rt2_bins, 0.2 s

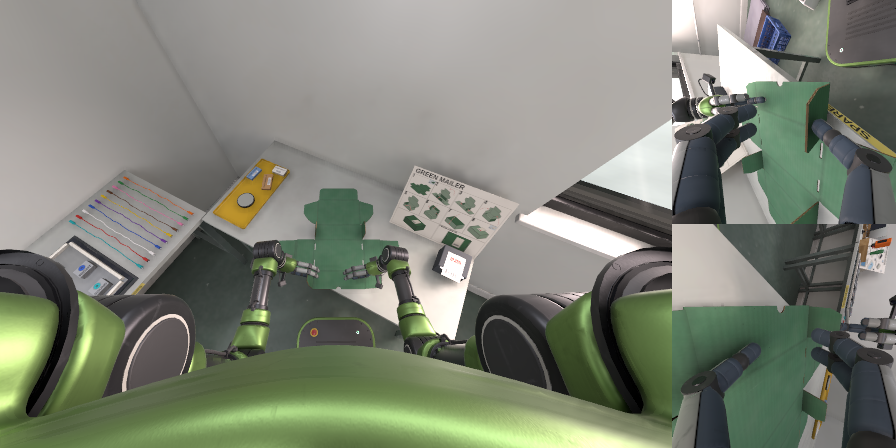R 344 -67 44, -14 82 -55, -10 54 84, 55, tips 0 -35 145, 12 38 146, -12 38 146. L 342 103 91, -13 -75 -65, 12 64 -76, 61, tips 0 40 145, 12 -38 146, -12 -38 146. Base. Head 0 62. Camera 93 0 992, 47 0 -88, 0 -100 0

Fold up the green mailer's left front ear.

0 128 128 129 128 128 128 83 128 126 127 128 128 128 128 128 128 128 104 120 114 131 128 134 128 127 128 128 128 128 128 128 128 128 128 128 128 128
